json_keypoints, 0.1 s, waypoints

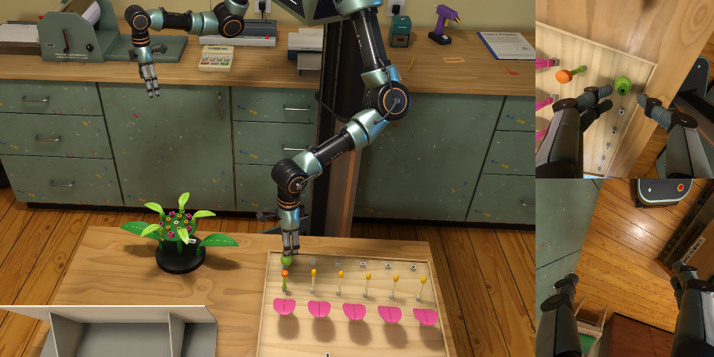R 481 -330 243, 0 0 -100, 0 100 0, 126, tips 0 -75 146, 12 74 147, -12 74 147. L 335 448 95, -1 0 -100, -27 -96 0, 33, tips 0 26 146, 12 -24 147, -12 -24 147. Base. Camera 822 1311 1111, -35 -70 -62, -90 44 0
{"right": {"points": [480.9, -329.9, 363.3, 480.6, -402.9, 243.2, 480.6, -256.8, 243.3], "thumb": [0.0, -74.9, 145.6], "index": [11.5, 73.6, 146.7], "middle": [-11.5, 73.6, 146.7]}, "left": {"points": [335.8, 447.8, 214.7, 327.9, 422.3, 94.8, 342.4, 473.4, 94.7], "thumb": [0.0, 25.8, 146.0], "index": [11.5, -24.3, 146.8], "middle": [-11.5, -24.5, 146.7]}, "base": [0.0, 0.0, 0.000]}

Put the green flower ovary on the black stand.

{"right": {"points": [480.8, -330.3, 363.2, 480.7, -403.2, 243.2, 480.6, -257.1, 243.3]}, "left": {"points": [336.3, 449.0, 208.7, 328.0, 423.2, 89.1, 342.2, 472.4, 88.5], "thumb": [0.0, 23.8, 146.0], "index": [11.5, -24.0, 146.7], "middle": [-11.5, -23.1, 146.6]}, "base": [0.3, 0.7, 0.000]}
